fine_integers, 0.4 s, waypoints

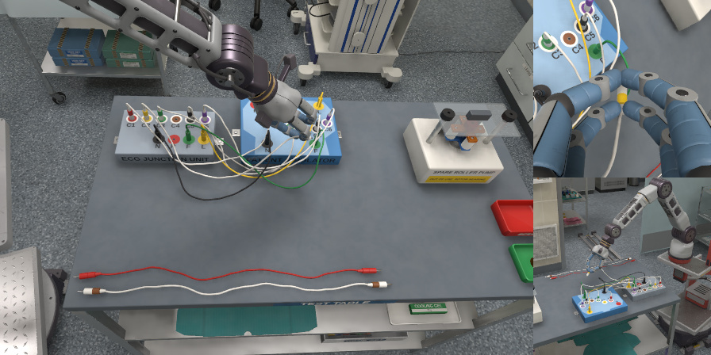R 1002 -128 173, 61 -6 -79, 47 -78 42, 0, tips 18 -6 146, 18 5 146, -18 8 147, -18 -9 147. Base. Camera 705 -570 767, 25 49 -84, 93 -35 8
100167,-12786,17300,25961,8873,8462,0,1842,-595,14582,1842,518,14585,-1842,767,14709,-1842,-884,14737,0,0,0

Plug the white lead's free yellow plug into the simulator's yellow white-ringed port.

100841,-7497,18016,23874,14934,5227,0,1842,191,14197,1842,-607,14076,-1842,-751,13998,-1842,719,13935,2,2,0
